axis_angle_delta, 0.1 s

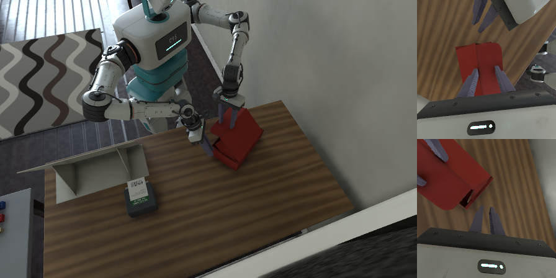R 542 -226 136, 47 7 -88, 52 -83 21, 18. L 526 -82 189, 12 -13 -98, -99 -4 -12, 50. Base. Camera 809 -642 1042, -30 43 -85, 80 61 3

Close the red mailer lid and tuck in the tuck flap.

right position: 1.2 0.6 -0.4; rotation: -0.21 0.53 0.82 15.2; gripper: 5.8
left position: 0.1 0.0 0.0; rotation: 0.19 -0.94 0.29 0.1; gripper: 5.0
base: 0.0 0.0 0.0
